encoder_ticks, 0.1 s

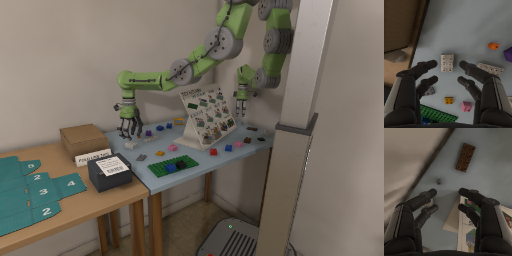R joints 51 -33 43 86 140 118 -23, 260 -415 86, 0 0 -100, -38 93 0, 41, tips 19 -29 146, 18 29 147, -18 29 147, -18 -29 147. L joints 2 15 28 42 148 102 -119, 564 214 64, -1 0 -100, 8 -100 0, 42, tips 18 29 147, 18 -29 147, -18 -29 147, -18 29 147. Torso joints 837. Base. Camera -203 920 467, 49 -80 -34, -85 -53 3
2625,1677,2534,3024,3643,3395,1788,41,19,-29,146,18,29,147,-18,29,147,-18,-29,147,2071,2218,2364,2525,3734,3213,691,42,18,29,147,18,-29,147,-18,-29,147,-18,29,147,837,0,0,2048

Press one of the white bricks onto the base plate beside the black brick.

2625,1677,2534,3024,3643,3395,1788,41,19,-29,146,18,29,146,-18,29,147,-18,-29,147,2073,2223,2355,2522,3741,3201,700,41,18,29,147,18,-28,147,-18,-28,147,-18,28,147,837,0,0,2048
